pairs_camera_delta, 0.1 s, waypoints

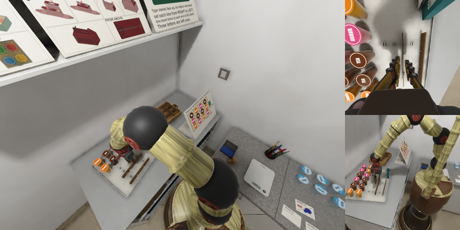R -293 329 828, -1 65 76, 87 38 -32, 15. Base. Camera 1747, 0 -66 -75

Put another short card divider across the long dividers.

position x=-6 y=+11 z=-2 rotation rx=-0.5 ry=+0.0 rz=+0.5 | base forward=+0 left=+0 turn_left=+0.0
